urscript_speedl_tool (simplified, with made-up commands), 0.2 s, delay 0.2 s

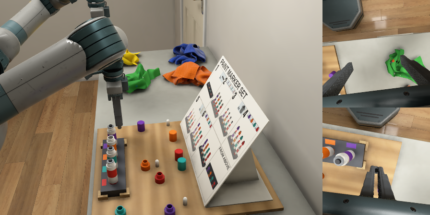R -174 666 1059, 0 100 0, -13 0 99, 9. L -255 502 1347, 0 100 0, -16 0 99, 128. Camera 746, -2 50 86, 100 4 0

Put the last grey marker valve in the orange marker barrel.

right: speedl(in_tool([0.032, -0.185, -0.105, 0.00, 0.00, 0.00]), a=5)
right: rq_move(254)
left: speedl(in_tool([0.000, 0.000, 0.000, 0.00, 0.00, 0.00]), a=5)
left: rq_move(0)
